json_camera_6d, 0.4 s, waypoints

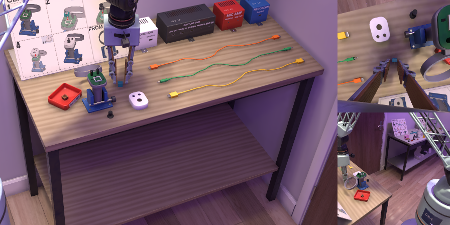R -174 -131 2028, -7 73 68, -99 1 -12, 28. Base. Camera 1342, 7 -72 -69
{"arm": {"position": [-0.174, -0.131, 2.028], "rotation": [0.097, 0.688, -0.719, -0.993, 0.014, -0.121], "gripper": 0.028}, "base": [0.000, 0.000, 0.000]}

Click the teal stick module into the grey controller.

{"arm": {"position": [-0.174, -0.125, 2.033], "rotation": [0.102, 0.690, -0.717, -0.992, 0.020, -0.123], "gripper": 0.029}, "base": [0.000, 0.000, 0.000]}
